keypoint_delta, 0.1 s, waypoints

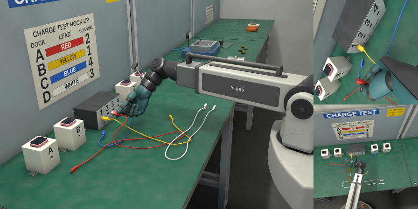R -153 486 1060, -60 21 -77, -23 88 42, 0, tips 16 40 122, 16 60 122, 7 32 72, -8 29 64, -17 31 57. Base. Camera 590, -1 40 92, 100 3 0

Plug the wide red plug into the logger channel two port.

R531519527469473524474476517t501507498i501493498m500500500r500500499l501500502 B500500500
